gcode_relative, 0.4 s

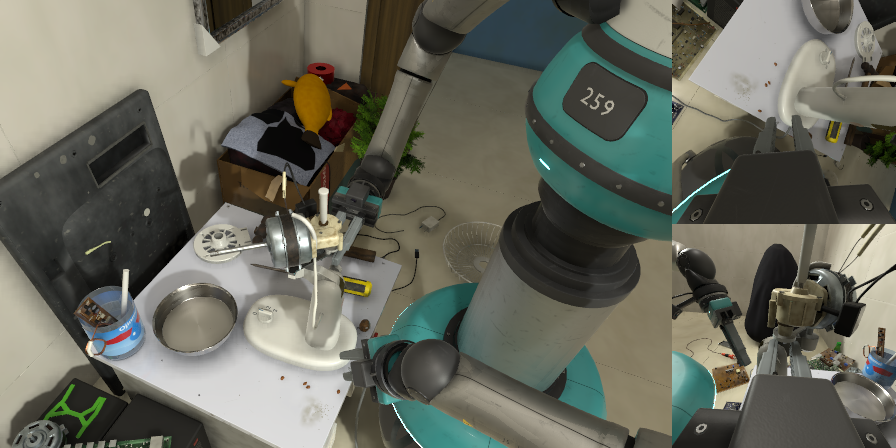R 218 -213 210, 72 69 -6, 69 -72 -1, 15. L 238 -75 106, 12 -56 -82, -13 -83 54, 20. Camera 431 223 752, -32 -64 -70, -92 40 6

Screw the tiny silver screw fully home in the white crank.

T1 G91 G1 X0.2 Y2.6 Z0.5 A0.0 B0.0 C-20.7 S14.8
